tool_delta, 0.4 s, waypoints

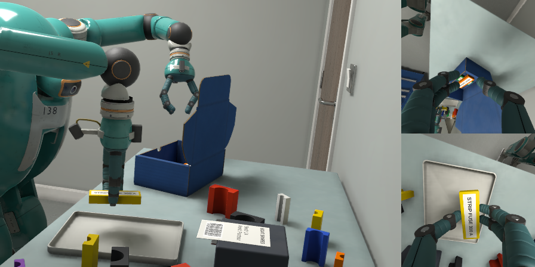R -135 316 883, 1 100 0, -19 0 98, 28, tips 0 -19 145, 12 26 146, -12 26 146. L -39 235 1437, 9 90 -43, 98 -1 19, 30, tips 0 24 146, 12 -23 146, -12 -23 146. Base. Camera 393, 2 21 98, 100 -9 0

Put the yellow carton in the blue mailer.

R464566465500500517485t500507498i500494499m500494499 L501500501500500500499t500500499i500500500m500500499 B500500500
